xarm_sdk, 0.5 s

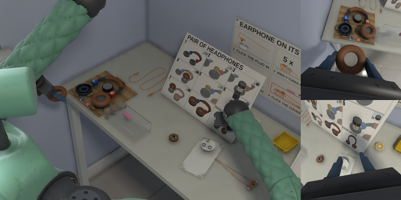R 813 -266 132, 46 34 -82, 59 -81 -1, 52. L 575 396 113, 55 -14 -82, -24 -97 0, 79. Camera -328 -737 1324, 60 44 -67, 59 -81 1
right.set_servo_cartesian([813.4, -266.3, 132.3, -179.3, -34.7, 35.6])
right.set_gripper_position(402)
left.set_servo_cartesian([574.9, 395.8, 112.7, 179.9, -34.9, -13.9])
left.set_gripper_position(613)

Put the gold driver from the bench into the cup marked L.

right.set_servo_cartesian([885.4, -355.9, 89.5, -179.9, -33.9, 25.4])
right.set_gripper_position(425)
left.set_servo_cartesian([575.1, 395.6, 112.5, 179.9, -34.9, -13.9])
left.set_gripper_position(541)
